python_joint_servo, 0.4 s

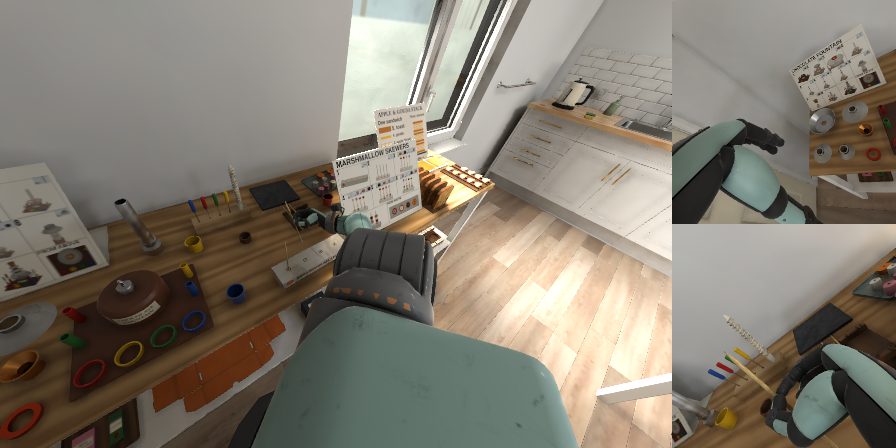R joints -9 8 63 108 102 -76 56, 306 -536 133, 82 56 -15, 51 -82 -24, 0, tips 15 32 91, 17 43 92, 5 37 56. L joints 135 74 -82 112 135 -107 103, 414 145 519, 0 0 -100, -100 0 0, 81, tips 13 10 103, 18 -89 104, 3 -90 105. Torso joints 266. Base. Head -73 42. Camera 69 -80 617, 15 -71 -69, -95 -30 10
right.servo_j([-0.165, 0.134, 1.093, 1.876, 1.778, -1.319, 0.970])
right.gripper.move(0.000)
right.move_thumb(0.015, 0.032, 0.091)
right.move_index(0.017, 0.043, 0.092)
right.move_middle(0.005, 0.037, 0.056)
left.servo_j([2.362, 1.284, -1.423, 1.959, 2.356, -1.864, 1.790])
left.gripper.move(0.081)
left.move_thumb(0.013, 0.010, 0.103)
left.move_index(0.018, -0.089, 0.104)
left.move_middle(0.003, -0.090, 0.105)
torso.move(0.266)
base.move(0.000, 0.000, 0.000)
head.move(-1.268, 0.737)

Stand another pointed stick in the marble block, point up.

right.servo_j([-0.230, 0.015, 1.142, 1.870, 2.158, -1.450, 0.733])
right.move_thumb(0.015, 0.034, 0.090)
right.move_index(0.016, 0.041, 0.090)
left.servo_j([2.358, 1.282, -1.423, 1.959, 2.353, -1.862, 1.789])
